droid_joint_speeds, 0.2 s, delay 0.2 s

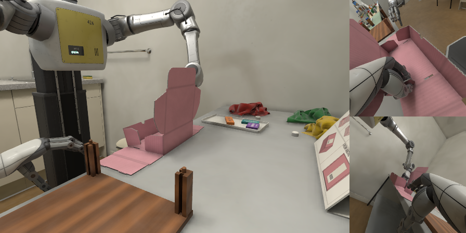R joints 47 72 -113 82 32 68 19, 487 -352 778, 17 67 -72, 19 70 69, 104, tips 9 -10 133, 25 110 136, 6 112 136, -11 113 132. L joints 97 33 -143 89 6 18 80, 587 90 789, -6 23 -97, -6 97 23, 0, tips 18 -47 131, 25 -62 133, 6 -61 130, -16 -118 129. Torso joints 721. Base. Camera 980 -608 1037, -50 83 -24, 85 52 1

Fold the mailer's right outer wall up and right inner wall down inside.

[-0.01, 0.00, 0.01, -0.01, -0.01, 0.01, 0.01, 0.00, 0.000, 0.000, 0.000, 0.000, 0.000, 0.000, 0.000, 0.000, 0.000, 0.000, 0.000, 0.000, 0.00, -0.01, 0.00, -0.01, 0.00, 0.00, 0.00, 1.00, 0.000, 0.000, 0.000, 0.000, 0.000, 0.000, 0.000, 0.000, 0.000, 0.000, 0.000, 0.000, -0.001, 0.000, 0.000, 0.00]
